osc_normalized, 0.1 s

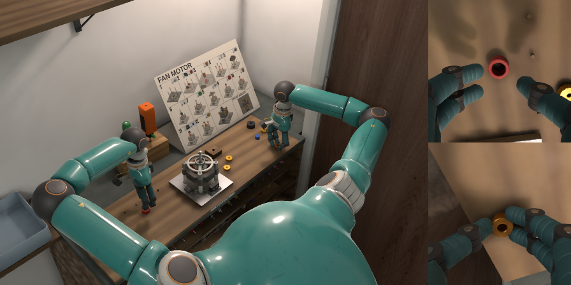R 500 -412 37, 3 0 -100, 99 -13 3, 13, tips 0 -15 145, 12 14 147, -12 16 147. L 506 122 65, -3 0 -100, 100 -6 -3, 32, tips 0 25 145, 12 -23 146, -12 -24 146. Base. Camera -371 440 1046, 64 -42 -64, -56 -83 -1

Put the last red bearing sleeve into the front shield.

[0.000, 0.000, 0.000, 0.000, 0.000, 0.000, 1.00, 0.000, 0.000, 0.000, 0.000, 0.000, 0.000, 0.000, 0.000, 0.000, 0.000, 0.000, 0.000, 0.000, 0.000, 0.000, 0.48, 0.000, 0.000, 0.000, 0.000, 0.000, 0.000, 0.000, 0.000, 0.000, 0.000, 0.000, 0.000]
